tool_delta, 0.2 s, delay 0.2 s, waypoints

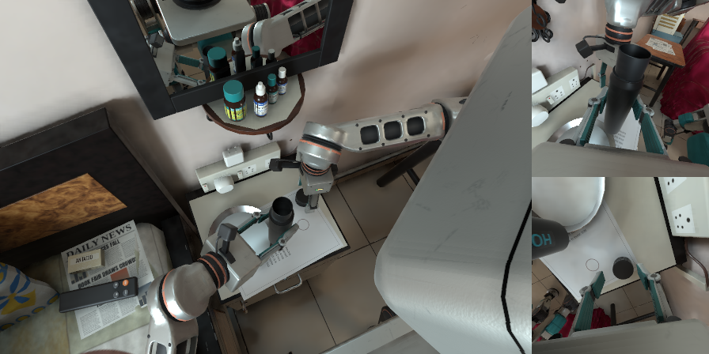R 106 764 315, 0 100 0, -17 0 99, 71. L 30 648 203, 67 43 61, 68 0 -74, 50. Camera 816, 0 90 43, 100 0 0

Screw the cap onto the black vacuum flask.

R501505524500501500498 L501500500500500500490
